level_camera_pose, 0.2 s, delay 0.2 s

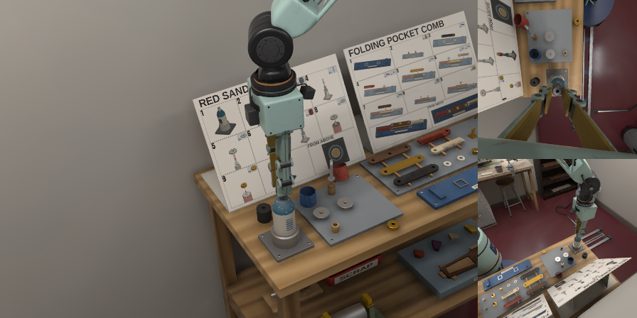R 14 818 1045, 0 100 0, 27 0 -96, 26. Camera 994, -6 58 81, 100 10 0
R503704511500600500527500404026

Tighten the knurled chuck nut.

R503704511501600500524500403036
